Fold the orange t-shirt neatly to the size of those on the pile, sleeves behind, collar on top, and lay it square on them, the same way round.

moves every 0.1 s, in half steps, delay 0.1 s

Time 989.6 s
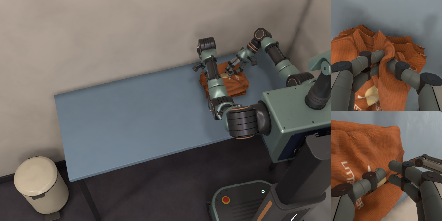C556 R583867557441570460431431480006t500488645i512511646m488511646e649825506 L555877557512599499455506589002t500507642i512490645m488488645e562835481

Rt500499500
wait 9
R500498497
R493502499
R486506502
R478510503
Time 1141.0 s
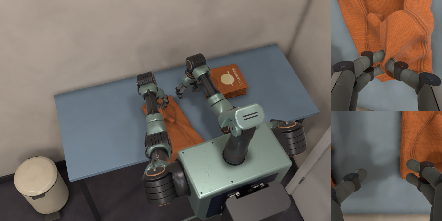C556 R527875532489599502413491452060t500461645i512538647m488538647e570829460 L494879515526596508405527484000t500505642i512492645m488492645e493826431

R504496501t500504500i500497500m500497500 L517508498504510495500
R506496502502502501500t500503500 L520512498505512496500
R505496504502502504500t500507499i500495499m500495499 L517512498505512496500
R505496504502502504500t500502500i500497500m500497500 L517512498505510496500
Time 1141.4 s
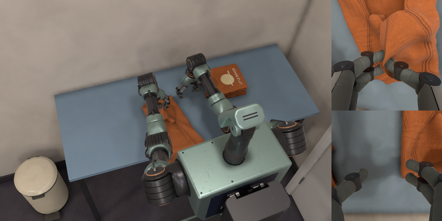C556 R527875532488599502413491452055t500464645i512536647m488536647e570829461 L497881515529595509405530490000t500505642i512492645m488492645e494827431

R506494505t500506499i500495499m500495499 L514512498505510496500
R506496505502504501500t500501501i500498501m500497501 L512514497504510498500
R506496505t500506500i500496500m500496500 L510514497504510498500
R505496504502502504500t500501501 L511516499504510498500
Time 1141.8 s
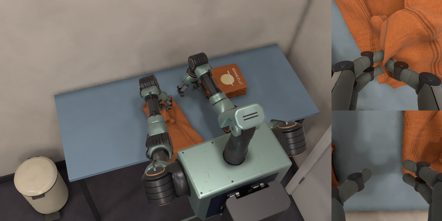C556 R528874534486599503412489454046t500469645i512531646m488531646e571829461 L500884516531594510405532498000t500505642i512492645m488492645e494827431

R505494504502502504500t500505499i500495499m500496499 L510516497503508500500
R506496502t500511497i500490498m500491498 L508516496503508500500
R503496502t500502500i500498500m500499500 L508514496503508500500t500485492m500514493
Rt500497501i500502501m500501501 L505508496503504500500t500491496i500510496m500509496
